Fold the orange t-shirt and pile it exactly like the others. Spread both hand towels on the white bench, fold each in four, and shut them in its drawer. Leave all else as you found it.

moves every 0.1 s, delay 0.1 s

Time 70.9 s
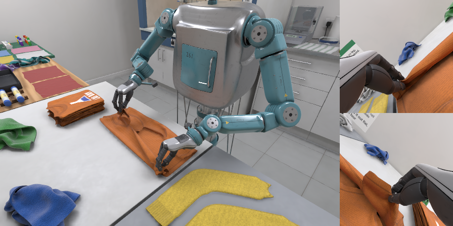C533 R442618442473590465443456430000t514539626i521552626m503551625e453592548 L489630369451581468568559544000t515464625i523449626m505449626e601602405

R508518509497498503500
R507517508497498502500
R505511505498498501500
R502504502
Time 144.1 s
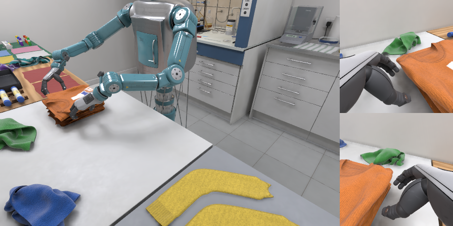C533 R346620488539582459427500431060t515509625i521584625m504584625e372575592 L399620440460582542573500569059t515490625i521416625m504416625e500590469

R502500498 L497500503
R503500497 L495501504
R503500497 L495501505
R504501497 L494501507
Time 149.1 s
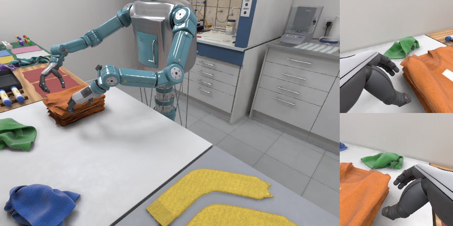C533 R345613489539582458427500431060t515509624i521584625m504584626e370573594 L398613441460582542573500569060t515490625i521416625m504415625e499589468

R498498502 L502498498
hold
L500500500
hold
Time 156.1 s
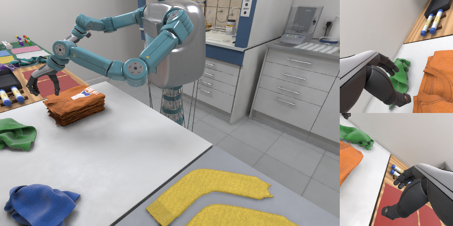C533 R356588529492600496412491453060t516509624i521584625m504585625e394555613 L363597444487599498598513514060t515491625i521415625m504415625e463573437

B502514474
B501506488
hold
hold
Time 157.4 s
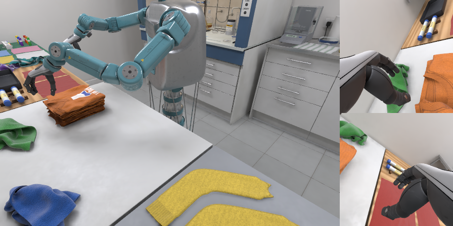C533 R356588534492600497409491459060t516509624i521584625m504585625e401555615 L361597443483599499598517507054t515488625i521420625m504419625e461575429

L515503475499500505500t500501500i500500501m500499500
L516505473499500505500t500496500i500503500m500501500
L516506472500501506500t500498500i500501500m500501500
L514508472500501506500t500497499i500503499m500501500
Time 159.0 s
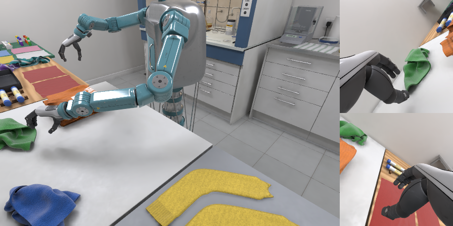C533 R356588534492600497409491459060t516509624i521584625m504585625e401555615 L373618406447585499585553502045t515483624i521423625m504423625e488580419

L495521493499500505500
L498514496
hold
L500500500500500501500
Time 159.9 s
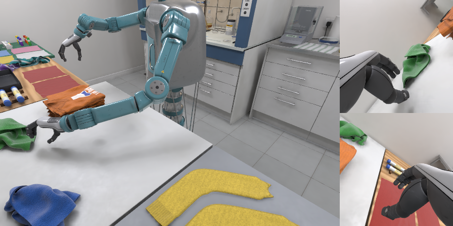C533 R356588534492600497409491459060t516509624i521584625m504585625e401555615 L371626403441581499581559502045t515483624i521423625m504423625e484587426

L500500501
hold
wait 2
L497502500
L494503500
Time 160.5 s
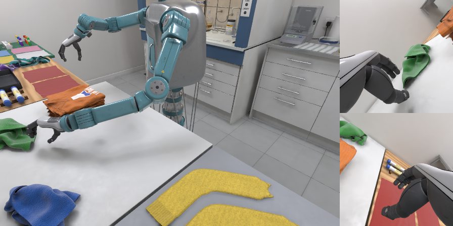C533 R356588534492600497409491459060t516509624i521584625m504585625e401555615 L371626403441581499581559502045t515483624i521423625m504423625e484587426

L492504500
L492505499
L491506499
L489505500
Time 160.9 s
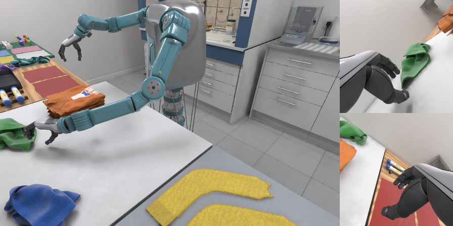C533 R356588534492600497409491459060t516509625i521584625m504585625e401555615 L368628403441581499581559502045t515483624i521423625m504423625e480588428

L487505500
L486505499
L486504499
L485503499
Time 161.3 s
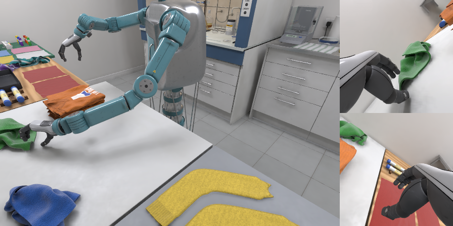C533 R356588534492600497409491459060t516509624i521584625m504585625e401555615 L362630403441581499581559502045t515483624i521423625m504423625e472587432

L485501498
L485501498
L487500496499499499500
L489500500e469469505
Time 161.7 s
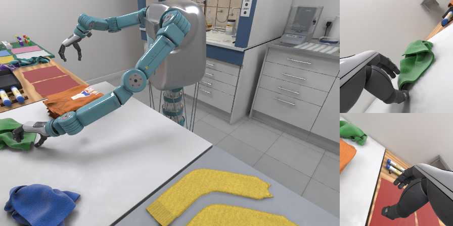C533 R356588534492600497409491459060t516509624i521584625m504585625e401555615 L356631402441581499581559502044t515483624i521423625m504423625e460582436

L494500502500500500500e478476503
L498500503
hold
hold
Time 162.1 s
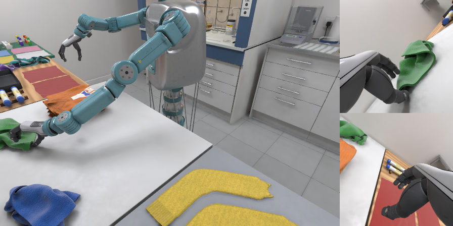C533 R356588534492600497409491459060t516509624i521584625m504585625e401555615 L354631403441581499581559502044t515483624i521423625m504423625e452573438

hold
L500501499500499499500t500497500i500503500m500502500e506509500
L500501499500498500500t500495500i500505500m500505500e513517500
L500501500500497500500e513517501
L500501500500497500500t500496500i500505500m500505500
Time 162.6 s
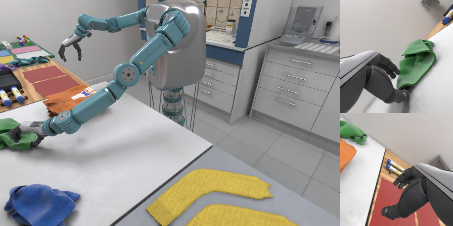C533 R356588534492600497409491459060t516509624i521584625m504585625e401555615 L354631402441581498581559503040t515481624i521426625m504425625e454576437

L500500500500497500500t500497500i500505500m500504500
L500501500500497500500t500497500m500504500
L500501500500497500500t500497500i500505500m500504500
L500501500500497500500t500497500i500505500m500504500
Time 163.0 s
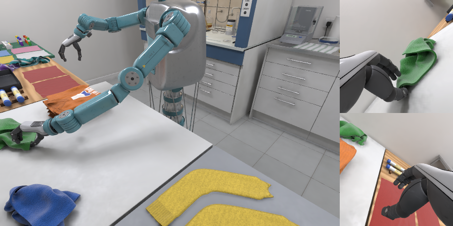C533 R356588534492600497409491459060t516509624i521584625m504585625e401555615 L354631402442581495581558507030t515477624i521432625m504431625e457580438

L500501500500497500500t500496500i500505500m500504500
L500501500500497500500i500505500m500504500
L500502500500497500500t500496500i500505500m500504500
L499501500500497500500t500496500i500505500m500505500
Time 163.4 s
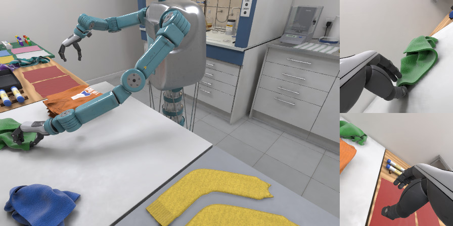C533 R356588534492600497409491459060t516509624i521584625m504585625e401555615 L354632402442581493581558510021t516473624i521437625m504436625e459583438

L499501500500497500500t499496500i500505500m500505500
L500501500500497500500t499496500i500505500m500505500
Lt500496500i500505500m500505500
Lt500496500i500506500m500505500
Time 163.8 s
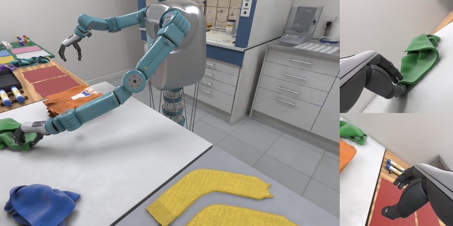C533 R356588534492600497409491459060t516509624i521584625m504585625e401555615 L353632402443581490580558514011t515468624i521443626m504442625e460584439

Lt500496500i500506500m500505500
Lt500496500i500506499m500505500
Lt500495500i500506499m500505500
Lt500494500m500506500
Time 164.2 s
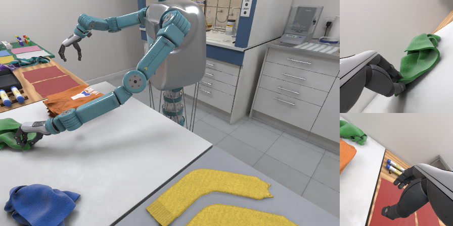C533 R356588534492600497409491459060t516509624i521584625m504585625e401555615 L354632402443581490580558514003t515465625i521448626m504447625e461584439

Lt500496499i500503499m500504499
Lt500492498i499506498
Lt501487496i499509497m500505497
L501498499t501484495i499510496
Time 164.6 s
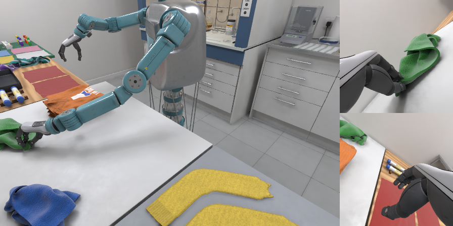C533 R356588534492600497409491459060t516509624i521584625m504585625e401555615 L354632402443581490580558514001t515465625i521450625m504450626e461584439

L503494498500499500500
L506489499i498510496
L508484500
L510484502500501500500e524494475
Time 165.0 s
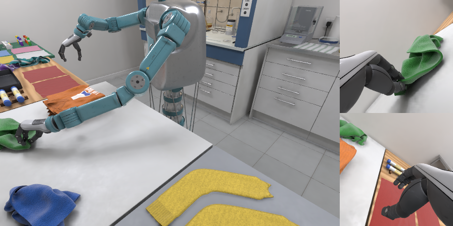C533 R356588534492600497409491459060t516509624i521584625m504585625e401555615 L355629401443581489580558515000t515464625i522450626m504451626e465584435

L510484502e521498484
L510484502e518505494
L508485500e514507499
L507488499
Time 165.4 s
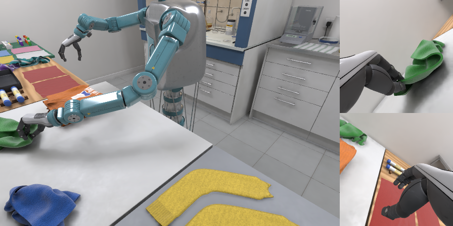C533 R356588534492600497409491459060t516509624i521584625m504585625e401555615 L359622402443581490580558514000t515464625i522450626m504451626e473584428

L504493499
hold
hold
hold
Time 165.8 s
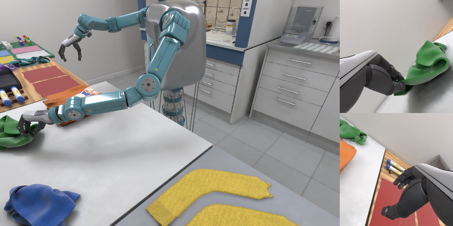C533 R356588534492600497409491459060t516509624i521584625m504585625e401555615 L361620402443581490580558514000t515464625i522450626m504451626e476585428

hold
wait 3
L503490498
L507480495500499499500
L509475494
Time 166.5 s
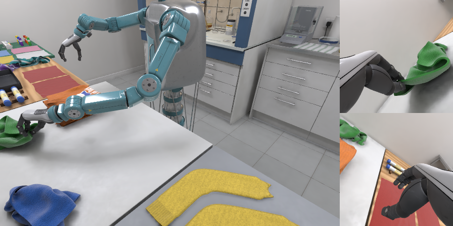C533 R356588534492600497409491459060t516509624i521584625m504585625e401555615 L361617401443581489580558514000t515464625i522450626m504451626e477585427

L509474494501498498500
L510474494
L510473493500499498500
L511472493500499498500
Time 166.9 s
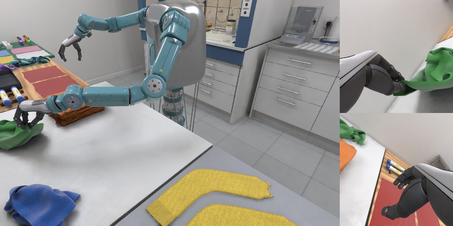C533 R356588534492600497409491459060t516509624i521584625m504585625e401555615 L366606398445583489581556517000t515464625i522450626m504451626e480585426

L511471493
L512470493501499498500
L513468493501498498500
L513466492500498498500
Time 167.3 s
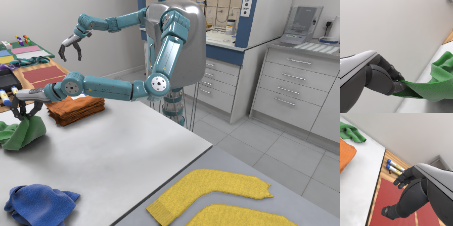C533 R356588534492600497409491459060t516509624i521584625m504585625e401555615 L371594395448584488582554518000t515464625i522450625m504451625e484582421

L514466492
L515465492500499499500
L516464492501499499500
L517463492501499499500
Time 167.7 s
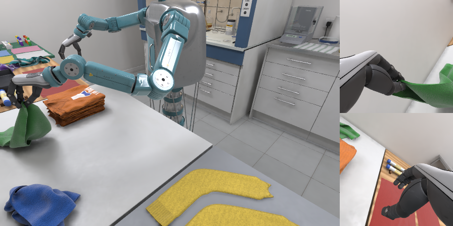C533 R356588534492600497409491459060t516509625i521584625m504585625e401555615 L377580392450585487583552520000t515464625i522450625m504451625e487577416

L517463492
L517463493500499499500
L518463493
L519465493501499498500
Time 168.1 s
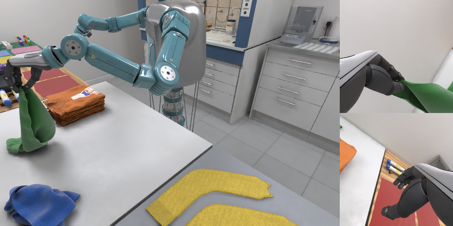C533 R356588534492600497409491459060t516509624i521584625m504585625e401555615 L384564388451586487583551522000t515464625i522450625m504451625e490570412

L520466493
L521468494500499499500
L521471495
L522472497500499500500
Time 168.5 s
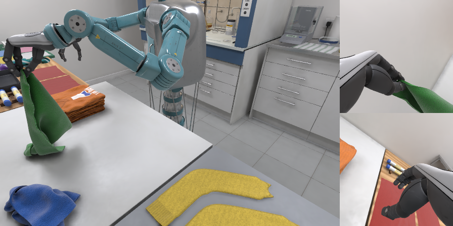C533 R356588534492600497409491459060t516509624i521584625m504585625e401555615 L393550386452587487584549523000t515464625i522450625m504451625e494562408

L523474498500498500500
L523475499
L523476499500499500500
L523478500500499500500
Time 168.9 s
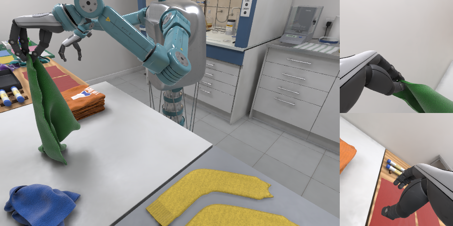C533 R356588534492600497409491459060t516509625i521584625m504585625e401555615 L402539385452587486583550525000t515464625i522450625m504451625e499556405

L523480500
L522481501500499500500
L522482501
L522483502500499500500
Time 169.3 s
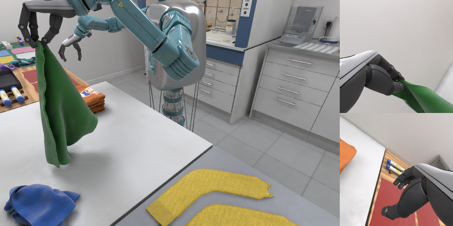C533 R356588534492600497409491459060t516509624i521584625m504585625e401555615 L412531385452587485583550526000t515464625i522450625m504451626e505552404

L521485502
L513490501
hold
L500500500500499499500
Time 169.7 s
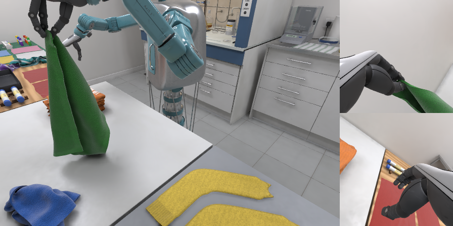C533 R356588534492600497409491459060t516509625i521584625m504585625e401555615 L419525385452587484582550526000t515464625i522450625m504451626e509550404

hold
hold
hold
hold
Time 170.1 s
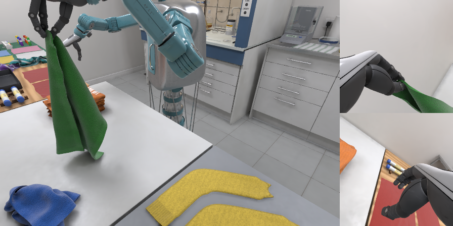C533 R356588534492600497409491459060t516509624i521584625m504585625e401555615 L419526385453587484583549527000t515464625i522450625m504451626e509549404

hold
hold
hold
hold
